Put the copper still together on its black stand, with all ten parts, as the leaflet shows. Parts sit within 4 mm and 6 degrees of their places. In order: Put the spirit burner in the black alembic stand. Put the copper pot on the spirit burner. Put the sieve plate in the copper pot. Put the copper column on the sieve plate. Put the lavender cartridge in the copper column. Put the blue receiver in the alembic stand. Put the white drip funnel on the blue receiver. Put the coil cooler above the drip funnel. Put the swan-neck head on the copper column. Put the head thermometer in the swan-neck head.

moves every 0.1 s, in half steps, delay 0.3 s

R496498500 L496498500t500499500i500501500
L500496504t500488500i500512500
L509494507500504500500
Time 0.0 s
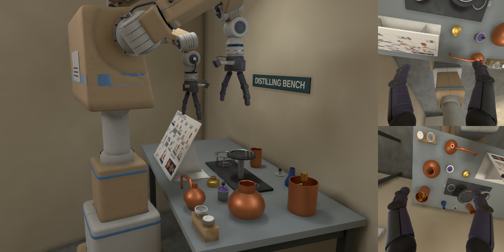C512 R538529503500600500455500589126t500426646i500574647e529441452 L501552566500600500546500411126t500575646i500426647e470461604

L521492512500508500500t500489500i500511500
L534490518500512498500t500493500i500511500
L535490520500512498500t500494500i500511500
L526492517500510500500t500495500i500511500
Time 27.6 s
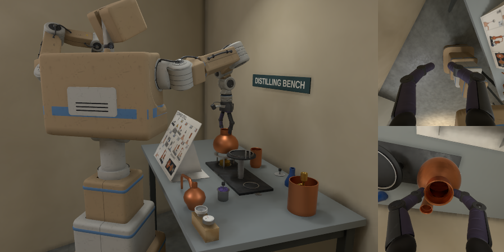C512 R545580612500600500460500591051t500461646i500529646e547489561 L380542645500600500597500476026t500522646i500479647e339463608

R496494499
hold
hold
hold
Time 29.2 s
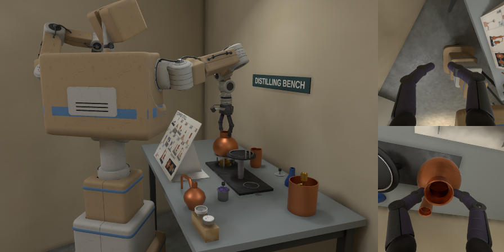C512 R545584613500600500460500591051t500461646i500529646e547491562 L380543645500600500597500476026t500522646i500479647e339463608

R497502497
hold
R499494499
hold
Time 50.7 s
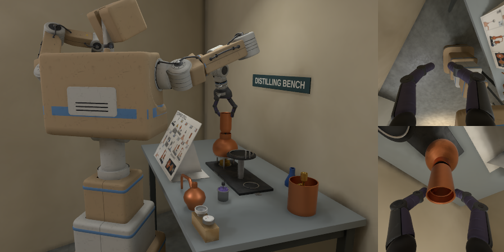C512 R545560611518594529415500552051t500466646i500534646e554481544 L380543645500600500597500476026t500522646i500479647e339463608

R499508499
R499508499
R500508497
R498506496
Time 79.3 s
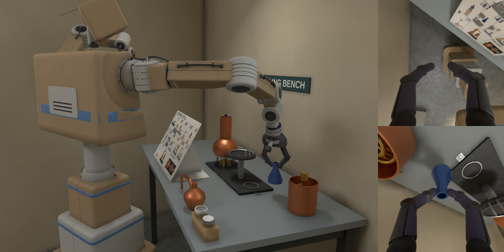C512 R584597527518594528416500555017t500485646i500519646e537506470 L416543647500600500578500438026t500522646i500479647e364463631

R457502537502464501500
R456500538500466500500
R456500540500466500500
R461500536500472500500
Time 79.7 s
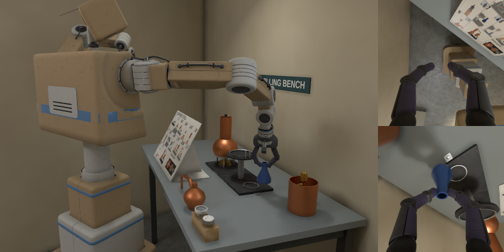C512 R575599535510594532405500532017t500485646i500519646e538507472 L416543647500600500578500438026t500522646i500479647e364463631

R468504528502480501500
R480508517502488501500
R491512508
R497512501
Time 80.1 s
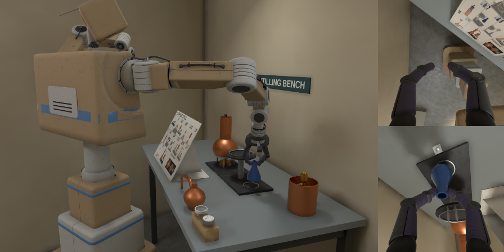C512 R567600542503594534401499511017t500485646i500519646e538507477 L416543648500600500578500438026t500522646i500479647e364463631

R498508499
R498502499
hold
hold
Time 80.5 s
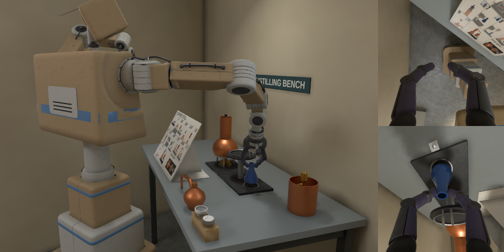C512 R566603544501594535400499507017t500485646i500519646e539509479 L416543647500600500578500438026t500522646i500479647e364463631

hold
R496500499498500499500
R498504499
R498506499
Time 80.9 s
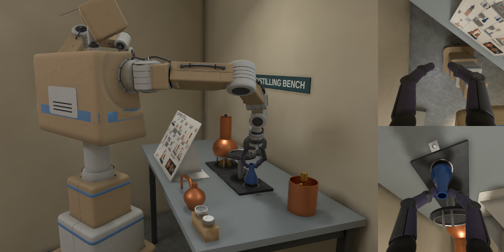C512 R566604544502594535400499507017t500485646i500519646e539509479 L416543647500600500578500438026t500522646i500479647e364463631

R498506499
R496506499t500509497i500484494
R496506499
R498506499
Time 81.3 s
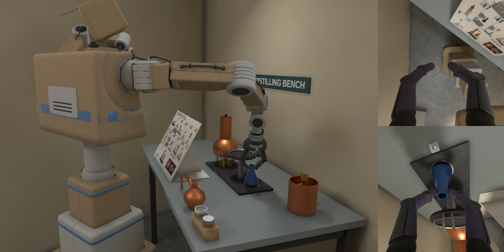C512 R566605544502594534400499507017t500485646i500519646e539510480 L416543648500600500578500438026t500522646i500479647e364463631

R498508499
R498508499e501498515
R496506499e502498513
R496504499e503504511
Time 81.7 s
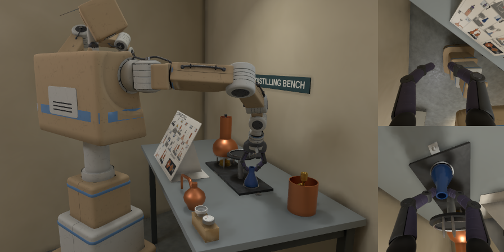C512 R566607544502594534400499507018t500484646i500518646e539511480 L416543647500600500578500438026t500522646i500479647e364463631

R498496499e500502506
hold
hold
hold
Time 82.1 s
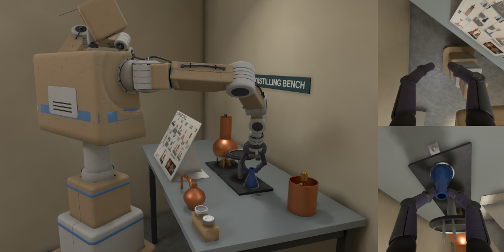C512 R566609544502594534400499507017t500484646i500518646e539511481 L416542648500600500578500438026t500522646i500479647e364463631

R496496499
hold
Rt500508497i500488496
Rt500503499i500495499
R496494499t500499500i500501500
R496486499t500497500i500503500
R496476499t500495500i500505500
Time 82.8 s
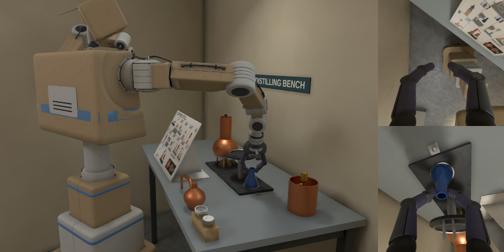C512 R566608544502594534400499507018t500484646i500518646e539510481 L416543648500600500578500438026t500522646i500479647e364463631

R497466497500498500500t500482500i500516500
R494462494497496501500t500477500i500521500
R486456479494490500500i500516500
R474450462489484501500
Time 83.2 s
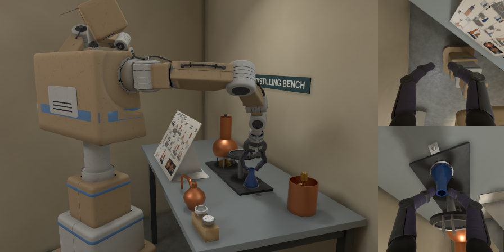C512 R566606544502594534400499507027t500479646i500523646e539509480 L416543647500600500578500438026t500522646i500479647e364463631

R459448451487478500500t500498500
R444452453484474499500
R433460462484472499500
R427468472485474500500
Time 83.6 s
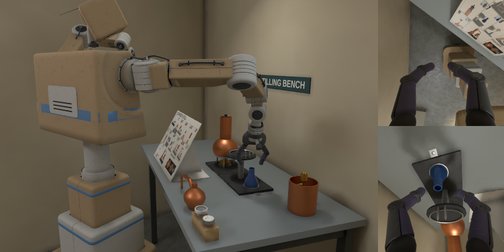C512 R562597538499596529400499499065t500458646i500540647e538505476 L416543648500600500578500438026t500522646i500479647e364463631

R440480485490482499500
R458490495492490499500
R477496499
hold
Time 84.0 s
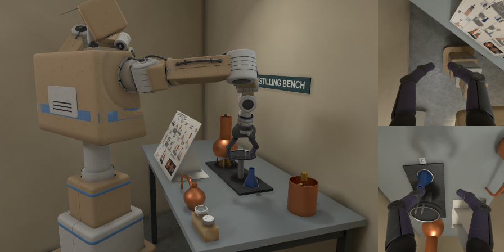C512 R549590531496598520402500481065t500459646i500541647e537501469 L416543647500600500578500438026t500522646i500479647e364463631

R496496499
hold
hold
B495497492
B486491476
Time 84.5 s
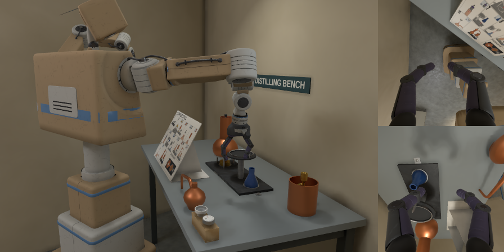C512 R546589530496599517402499478065t500459646i500541647e537500470 L416543647500600500578500438026t500522646i500479647e364463631

B476484457
B469480444
B463477436
B462477434
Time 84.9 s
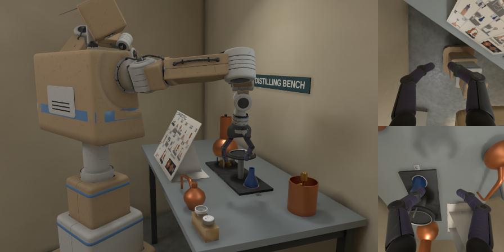C512 R545589521496599516402499482065t500459646i500541647e535500463 L421543644500600500576500435026t500522646i500479647e367463629

B465478438
R497496506500498500500 B470482448
B480487465
B491494483
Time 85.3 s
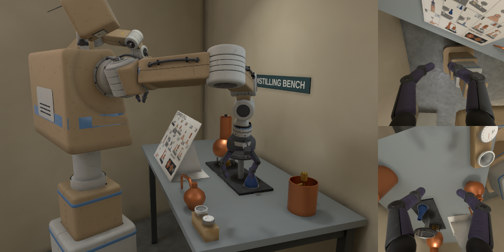C512 R539589477499598518400499501065t500459646i500541647e520500425 L440542620500600500562500422026t500522646i500479647e383463618

hold
hold
hold
hold
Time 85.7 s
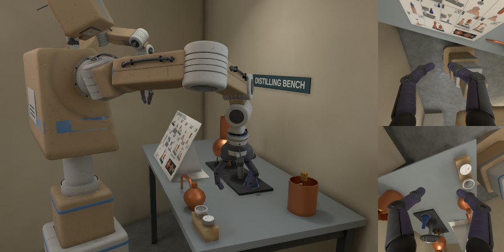C512 R534589458501598518400499508065t500459646i500541647e507500404 L447542609500600500555500417026t500522646i500479647e392463610

hold
hold
hold
hold
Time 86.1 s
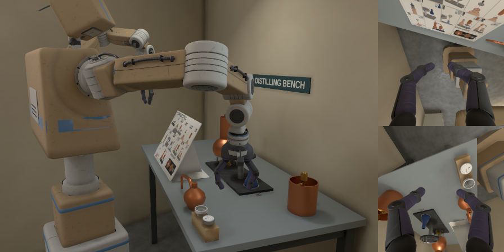C512 R534589458501598518400499508065t500459646i500541647e507500403 L447542610500600500556500417026t500522646i500479647e392463610

hold
hold
R486498506498498500500
R474502516496494500500
R454508528492486500500
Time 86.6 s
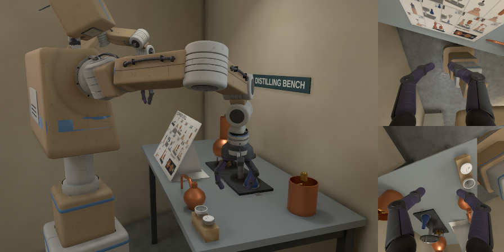C512 R534589458501598518400499508065t500459646i500541647e507500403 L447543610500600500556500417026t500522646i500479647e392463610

R434514536488480500500
R422518538484474498500
R420522536484472498500
R424526530486474498500
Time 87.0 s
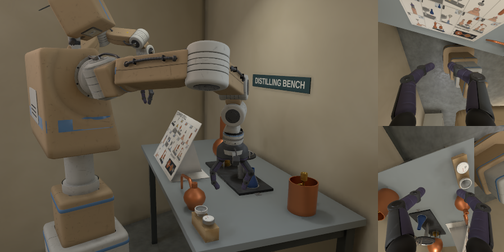C512 R529590461500599515400499504065t500459646i500541647e508500406 L447543610500600500556500417026t500522646i500479647e392463610

R436528524488478500500
R458528514494486500500e514510550
R480528506498494500500
R494522500
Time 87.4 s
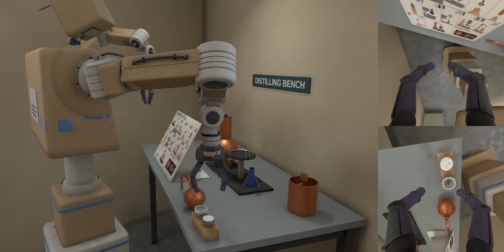C512 R514596468500600503401500485065t500459646i500541647e514500419 L447543610500600500556500417026t500522646i500479647e392463610

R498516500500500500500
R498510498
R498504498
R498502500
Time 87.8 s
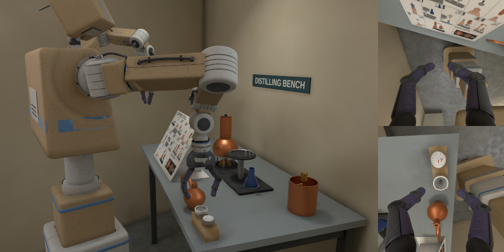C512 R508602470500600500402500479065t500459646i500541647e516502425 L447543610500600500556500417026t500522646i500479647e392463610

R498500500
hold
hold
hold
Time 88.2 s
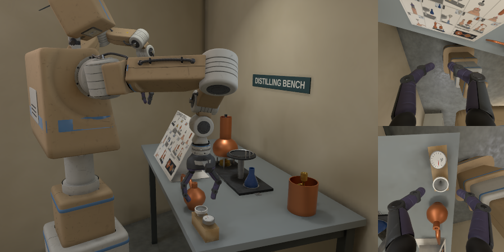C512 R508604470500600500402500479065t500459646i500541647e516504426 L447543610500600500556500417026t500522646i500479647e392463610

R498498500
hold
R500498498
hold
R498498498
hold
R498500500t500505500i500495500
R498508500
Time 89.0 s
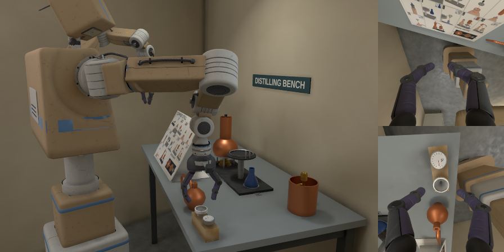C512 R509604469500600500402500479065t500459646i500541647e516504426 L447543610500600500556500417026t500522646i500479647e392463610

R498520500t500505500i500495500
R498530500t500505500i500495500
R498536500t500506500i500495500
R498532500t500506500i500495500
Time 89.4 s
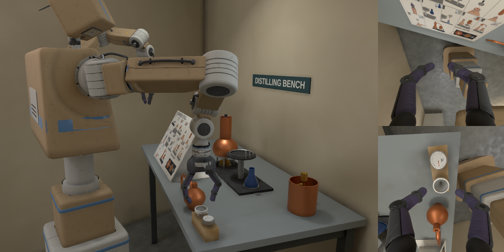C512 R508605470500600500402500479058t500463646i500537647e516504426 L447543610500600500556500417026t500522646i500479647e392463610

R498526500t500506500i500495500
R496512500t500506500i500495500
Rt500506500i500495500
Rt500506500i500495500
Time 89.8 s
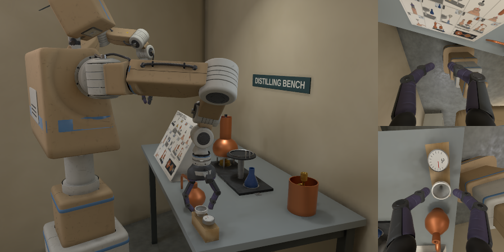C512 R509613470500600500402500479046t500469647i500532647e516509428 L447543610500600500556500417026t500522646i500479647e392463610

Rt500502499i500499499
R498498500t500505498i500493498
Rt500508497i500488497
Rt500509497i500485496
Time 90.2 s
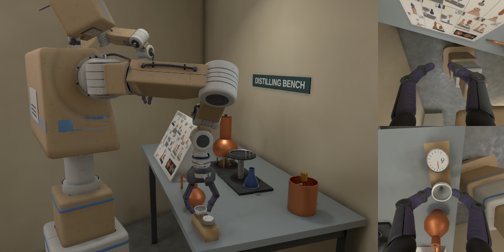C512 R508614470500600500402500479037t500474647i500529647e516510428 L447543610500600500556500417026t500522646i500479647e392463610

hold
R498494500
R498482500
R498470500
R500458500
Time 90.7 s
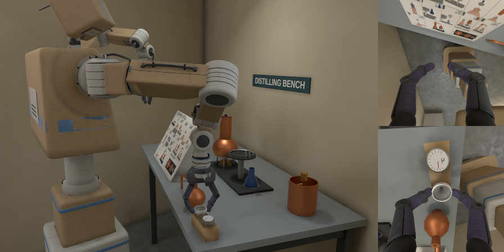C512 R508614470500600500402500479035t500476646i500528646e516510428 L447543610500600500556500417026t500522646i500479647e392463610

R504450500
R524444506
R546440510
R566440512
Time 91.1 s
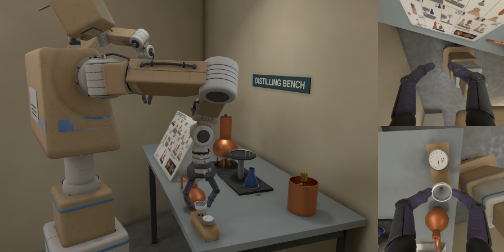C512 R508610470500600500402500479035t500476646i500527646e516507427 L447543610500600500556500417026t500522646i500479647e392463610

R572444512
R558456508
R538470504
R516486502
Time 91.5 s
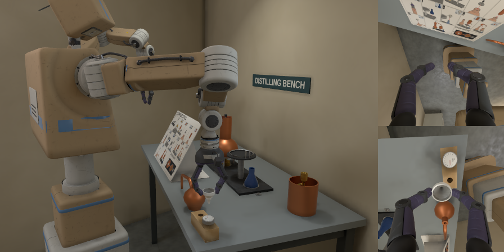C512 R517598472500600500402500479035t500476646i500527646e516501425 L447543610500600500556500417026t500522646i500479647e392463610

hold
hold
hold
B502500503
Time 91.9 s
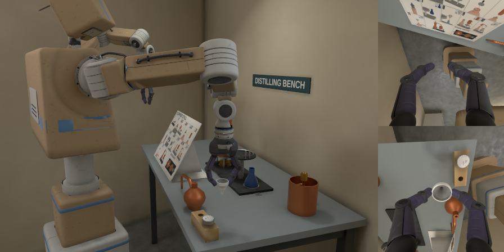C512 R526591473500600500402500479035t500475646i500527646e515497426 L447543610500600500556500417026t500522646i500479647e392463610

B508500511
B517500523
B526500535
B533500544
B539501550
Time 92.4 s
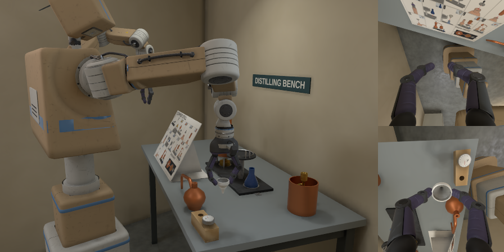C512 R527591475500600500403500478035t500475646i500527646e517498428 L446542611500600500557500418026t500522646i500479647e392463611

B540501552
B540501553
B536500549
B532500542
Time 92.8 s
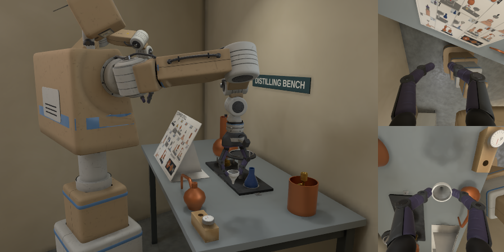C512 R540592498500600500406500466035t500475646i500527646e535498450 L443543623500600500566500425026t500522646i500479647e389463616

B525500533
B516500521
hold
hold
